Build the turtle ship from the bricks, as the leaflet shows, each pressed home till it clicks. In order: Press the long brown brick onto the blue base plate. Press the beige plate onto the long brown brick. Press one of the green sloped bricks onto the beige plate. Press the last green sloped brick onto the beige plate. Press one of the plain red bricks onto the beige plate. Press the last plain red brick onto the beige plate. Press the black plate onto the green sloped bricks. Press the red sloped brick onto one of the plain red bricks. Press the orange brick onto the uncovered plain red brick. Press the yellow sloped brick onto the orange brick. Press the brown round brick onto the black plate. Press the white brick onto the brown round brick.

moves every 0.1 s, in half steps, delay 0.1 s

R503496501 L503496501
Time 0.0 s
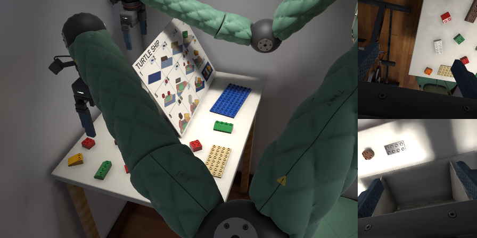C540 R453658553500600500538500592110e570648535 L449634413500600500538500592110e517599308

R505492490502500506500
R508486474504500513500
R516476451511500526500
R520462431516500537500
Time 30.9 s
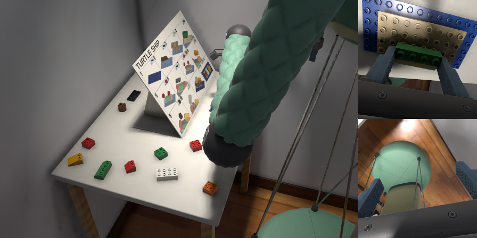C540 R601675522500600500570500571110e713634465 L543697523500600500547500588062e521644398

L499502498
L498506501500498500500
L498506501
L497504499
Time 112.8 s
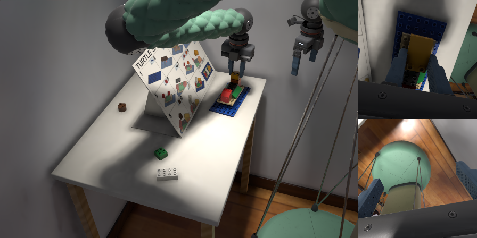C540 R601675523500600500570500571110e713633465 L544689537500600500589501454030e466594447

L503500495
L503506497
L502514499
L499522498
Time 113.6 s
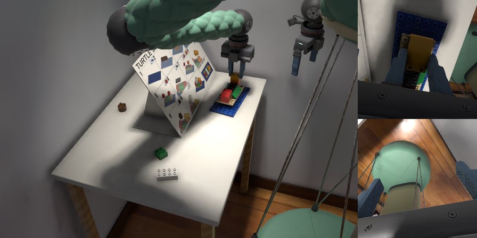C540 R602675522500600500570500571110e713633465 L545690536500600500589500454030e467594447

hold
L499514498
L499502498
L499498498
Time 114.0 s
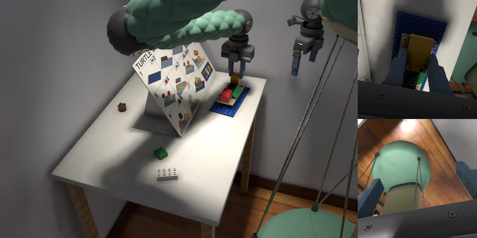C540 R601675522500600500570500571110e712634465 L545690536500600500589500454030e467595447

L499496498500500500515
hold
hold
hold
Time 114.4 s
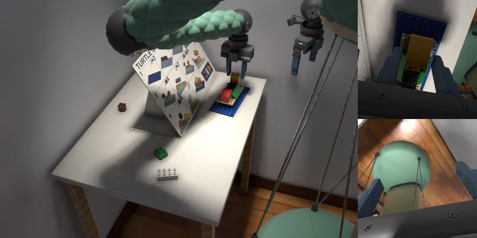C540 R601675523500600500571500571110e713634465 L544690537500600500589500454045e467595446

L501494497
L499478498
L495458497500500500508e484478503
L475438495e469462495
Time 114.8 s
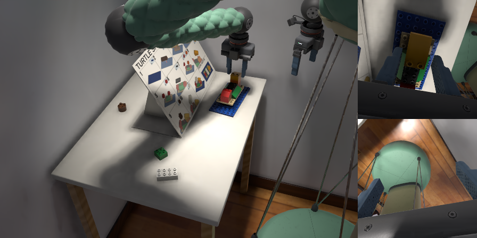C540 R601675523500600500570500571110e713633465 L544686536500600500589500454045e465592446

L454424494500498500500e457454483
L430422493e450450470
L417428489500498500500e450448462
L411432491500496500500e453448458
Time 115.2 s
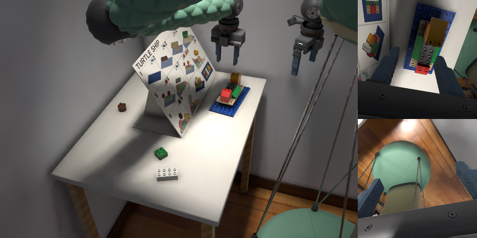C540 R601674522500600500570500571110e713633465 L531670535500600500590500456053e455582440

L409434492500496500500e455448458
L411434491e457448457
L411432491500498500500e459448459
L413432490500496500500e464448459
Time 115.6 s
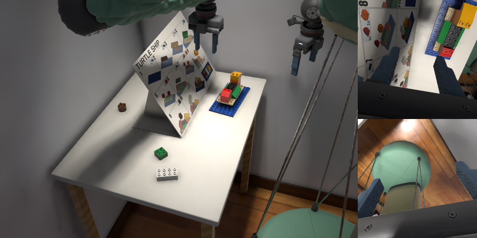C540 R601675522500600500571500571110e713634465 L511656534500600500591500458053e445570431

L415434490500496500500
L413436490500496500500
L410440489
L405446487500496500500
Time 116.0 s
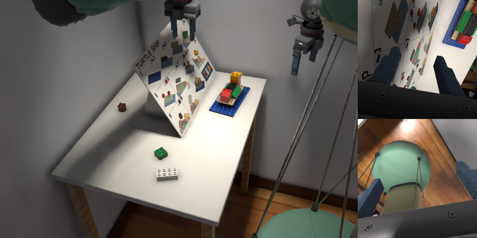C540 R601674522500600500571500571110e713633465 L492643532500600500592500460053e439560421

L400454484
L400468478500496500500e482464457
L400482471
L400500471499496503500
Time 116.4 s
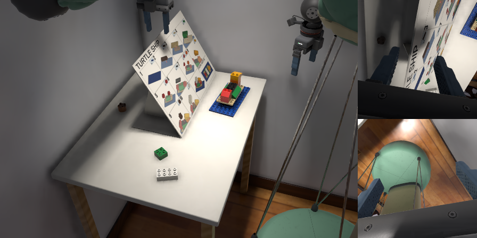C540 R601674522500600500570500571110e713633465 L470636527501600501593500462053e435552409

L402520469
L415546473500496500500
L430568479
L448586483501496502500e510532499
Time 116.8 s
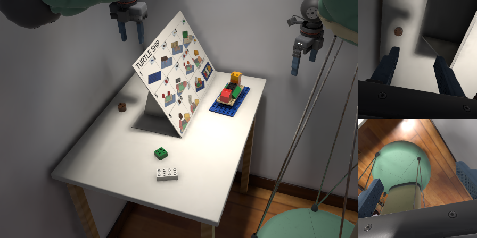C540 R601674522500600500571500571110e713633465 L451646522501600500594499465053e435554402

L464596486501496502500e512536511
L472602490501496502500
L474604490
L471602488501498502500
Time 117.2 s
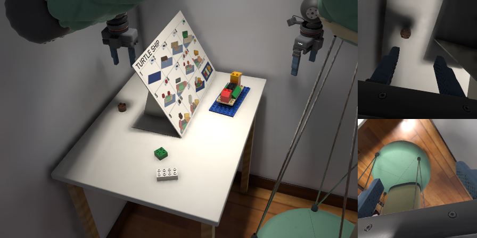C540 R601674522500600500570500571110e713634465 L443668519500600500594500467053e437563403

L471602488500496500500e521546525
L474598490500496500500
L476590491
L485574492501498502500
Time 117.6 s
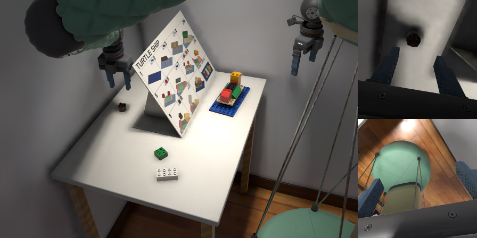C540 R601674522500600500570500571110e713633465 L437687517501600500595499469053e441570406

L492550496
L500524500
hold
hold
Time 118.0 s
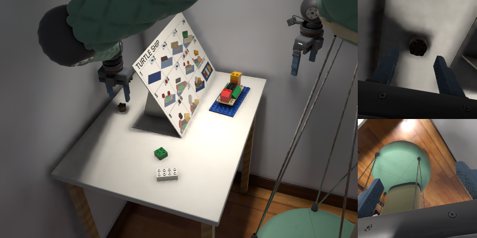C540 R601674522500600500570500571110e713633465 L435697516500600500595500470053e444577408

hold
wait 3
L504496501
hold
hold
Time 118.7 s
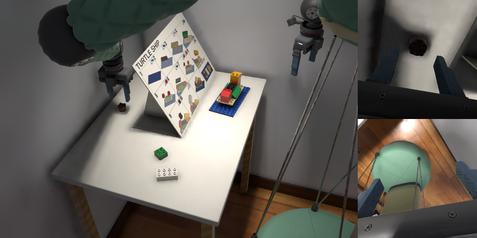C540 R601674522500600500570500571110e713633465 L436697517500600500595500470053e444577409

hold
L503508501
L503522501
L504534501e512518523
L502538499
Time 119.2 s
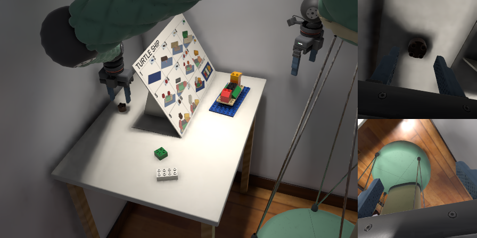C540 R601674522500600500570500571110e713634465 L436701517500600500595500470053e445579410

L503532501
L502524499
L502510499
hold
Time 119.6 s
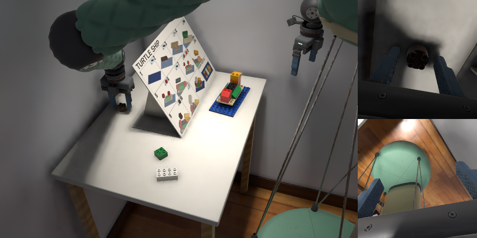C540 R601674522500600500570500571110e713634465 L436707517500600500595500470053e447582412

hold
L503496501500500500460
L503496501500500500460
L502496499500500500460
hold
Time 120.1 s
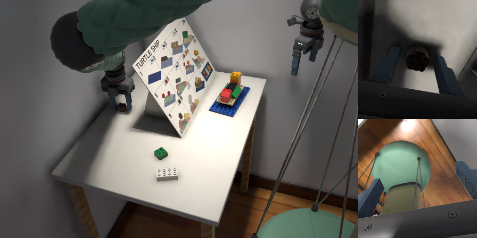C540 R601674522500600500570500571110e713634465 L436708517500600500595500470032e447582413

L504496499500500500468
hold
L502494499
L502476499
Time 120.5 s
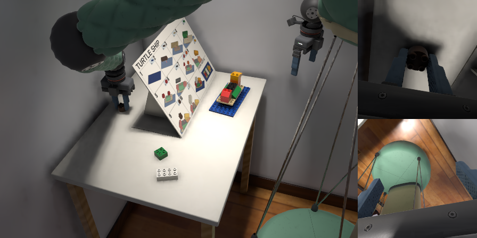C540 R601674522500600500570500571110e713634465 L436708517500600500595500470030e447582412

L503454501
L503424503
L508402504500502500500e475454483
L511390507e473446488
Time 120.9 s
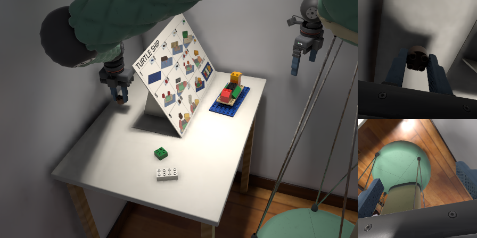C540 R601674522500600500571500571110e713633465 L436693517500600500595500470030e443575408

L514386510500504500500
L514388512
L515388514
L515386514497504499500e482452502
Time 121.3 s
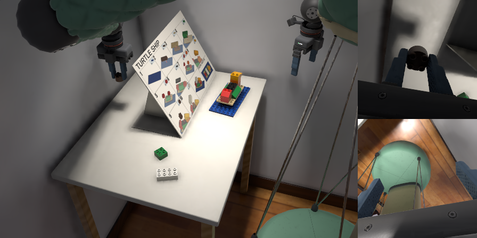C540 R601674522500600500571500571110e713633465 L439669520500600501595501468030e438564404

L519388513e482450504
L532392513500504500500e486458502
L547396510e489464499
L569412505500504500500e492474502
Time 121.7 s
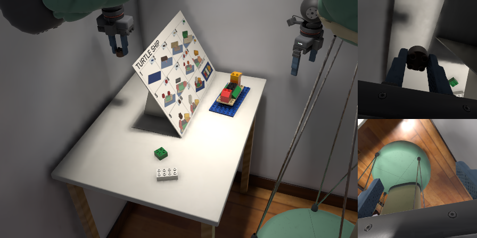C540 R601674522500600500571500571110e713633465 L445646522500600501594500465030e434553402

L587432503500504500500e495482512
L603454500500504500500
L609472498499504498500
L612494495497504499500
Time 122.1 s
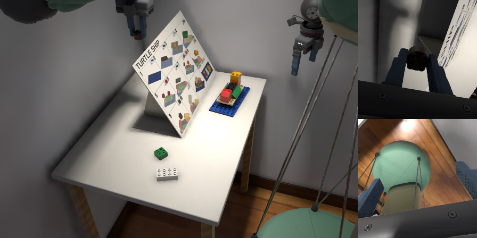C540 R601674522500600500570500571110e713633465 L465636522500600501593500462030e434551404

L615506497500504500500
L613518497500504500500e512528538
L611526498e514530544
L607536499500504500500
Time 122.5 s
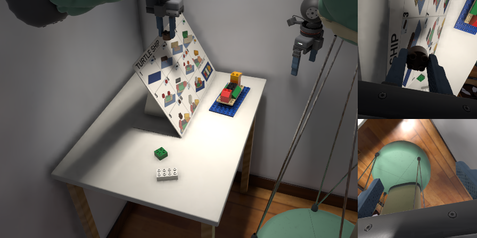C540 R601674522500600500570500571110e713633465 L489640522500600500592500460030e436557411

L604548502
L594556503500504500500
L590564505
L588572507500504500500
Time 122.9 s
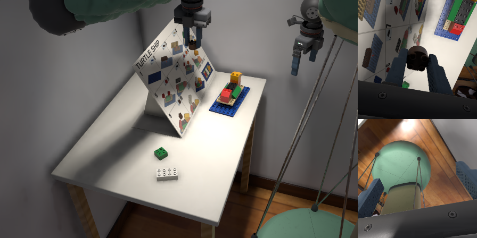C540 R601674522500600500570500571110e713633465 L510652522500600500591500458030e442568421

L584572506e537554549
L586574506500502500500e541556548
L582572505500504500500e541554543
L580572506e545556542
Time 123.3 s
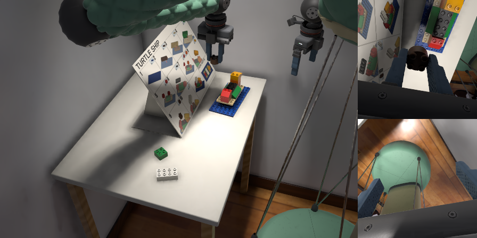C540 R601675522500600500570500571110e713633465 L527668524500600500590500455030e451580431

L578570506502504499500e546554538
L552556504
L527546500
L510524497
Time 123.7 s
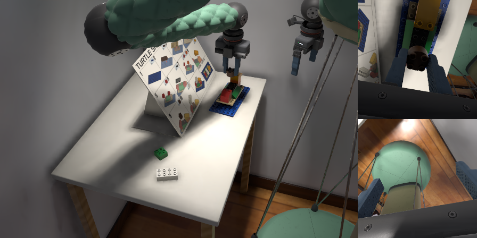C540 R601675523500600500570500571110e713633465 L539681525500600500589500454030e457588436

hold
hold
hold
L500498500
L500502500
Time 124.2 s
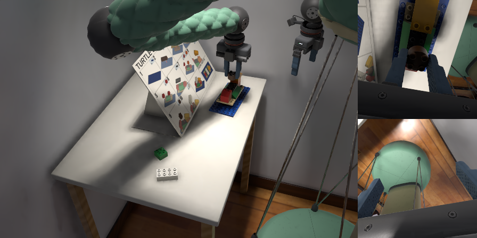C540 R601675522500600500571500571110e713634465 L539683525500600500589500454030e459590436

L499510503
L498518501
L500524500500498500500
L499528498
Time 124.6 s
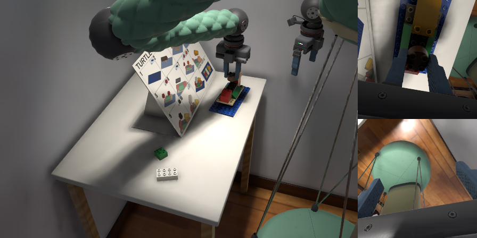C540 R601675522500600500571500571110e713634465 L539686526500600500589500454030e460592436

L499530498500500500500
L501524497
L502514499
L499504498
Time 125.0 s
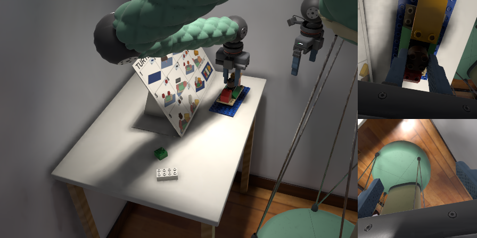C540 R601675522500600500570500571110e713634465 L539692526500600500589500454030e462594436

L497500497
L499500496
L503500495
L503504495
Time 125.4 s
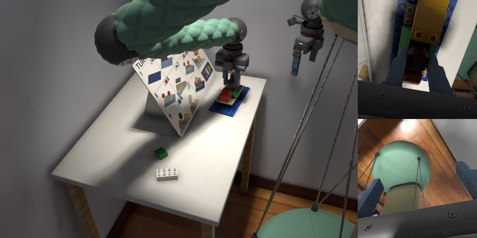C540 R601675522500600500570500571110e713634465 L539693526500600500589500454030e462595436

L501512497
L502520499e507504508
L502524499
L501528497
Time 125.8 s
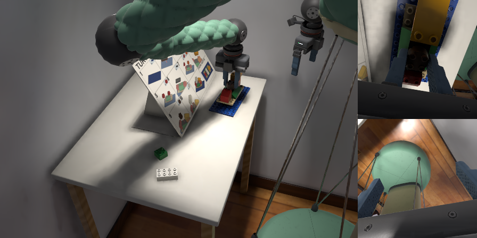C540 R601674522500600500570500571110e713633465 L539693526500600500589500454030e462594437

hold
hold
L501514497
L501504497
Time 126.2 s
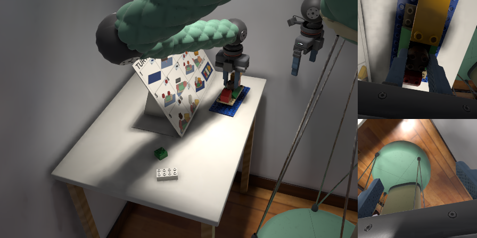C540 R601675522500600500570500571110e712634465 L539693526500600500589500454030e462594437

L501500497
L501498497500500500516
L501496497
hold
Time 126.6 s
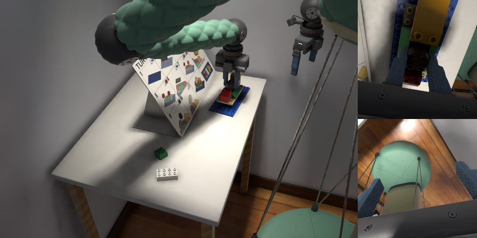C540 R601675523500600500571500571110e713634465 L539694526500600500589500454046e462595436

hold
L501494497
L501480497
L499462496500500500540
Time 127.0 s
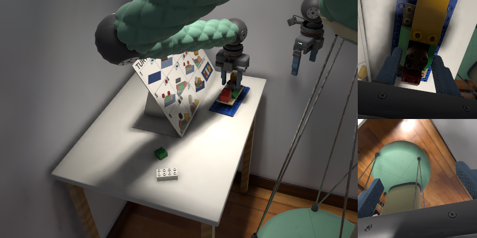C540 R601674522500600500571500571110e713633465 L539693526500600500589500454046e462594436

L488444481500498500500
L474440460500494500500e463468464
L459464433500488500500e460472435
L449496415500486500500e464484415
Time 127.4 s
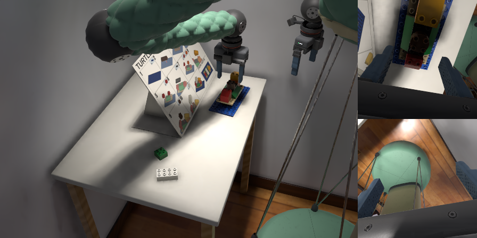C540 R601675523500600500570500571110e713633465 L535682520500600500590500457086e455588428

L444510407500486500500e469488403
L444512407500486500500e472486402
L444512407500484500500e476482401
L445512408500484500500e479480402
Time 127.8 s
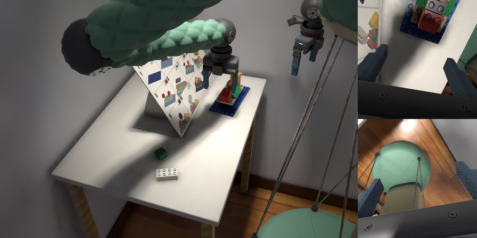C540 R601674522500600500571500571110e713633465 L523684501500600500595500467086e449585406

L443510409500486500500e482476401
L446510410500486500500e486474404
L448512410500484500500e490472404
L445512408498484501500e492470404
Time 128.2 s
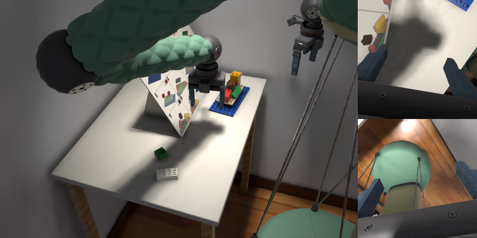C540 R601674522500600500571500571110e713634465 L511687481500600500598500478086e445579384

L446510412498486501500e496468409
L445510408500486500500e499464408
L447510408500486500500e500460410
L445510408501484502500e504462415
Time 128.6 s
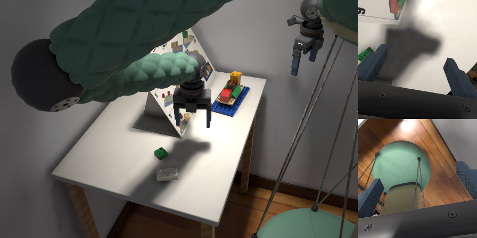C540 R601674522500600500570500571110e713633465 L500689464500600500599500488086e445574369

L448510412501484502500
L448510412500486500500
L446510412498486501500
L451512419498486501500
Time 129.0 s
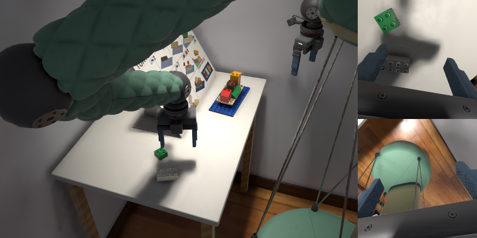C540 R601674522500600500570500571110e713634465 L487692442500600500600500501086e447563346

L469518445500490500500
L483524468e503494491
L492516488
hold
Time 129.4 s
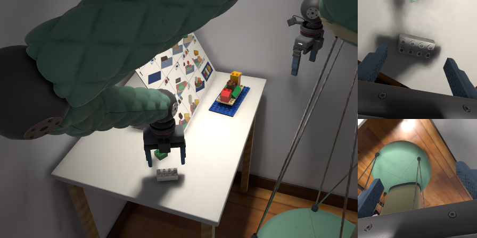C540 R601674522500600500571500571110e713634465 L480696432500600500600500506086e449561341

L503498501
hold
L502498499
L502508499
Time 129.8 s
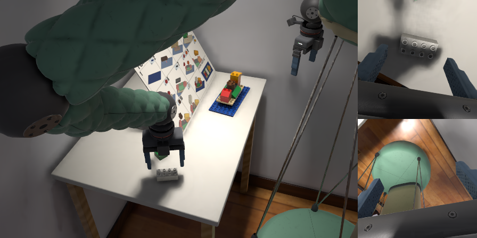C540 R601674522500600500570500571110e713634465 L480697432500600500600500506086e448561341

L504522501
L504534501500498500500
L505538503
L503534501
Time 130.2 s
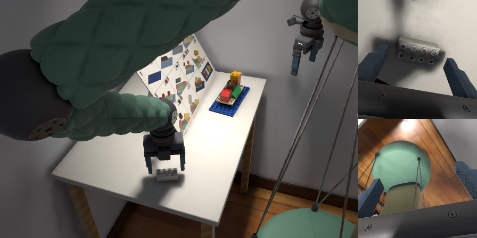C540 R601674522500600500570500571110e713634465 L480703432500600500600500507086e449564343

L502524499
L502510499
hold
hold
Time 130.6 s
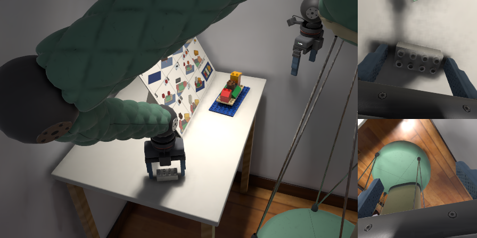C540 R601674522500600500570500571110e713634465 L480708432500600500600500507086e449567345

L502498499500500500460
L502498499500500500460
L503498501500500500460
L503496501500500500460
L502496499500500500460
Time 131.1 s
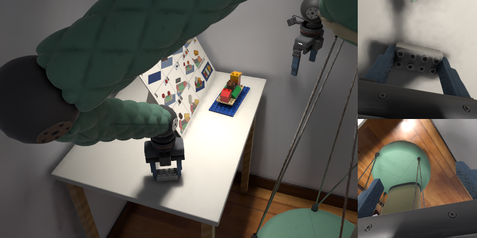C540 R601674522500600500570500571110e713634465 L480708432500600500600500507062e449567345

L502496499500500500490
L504494499500500500490
L503478501501500502490
L503460503
L514442518500504500500
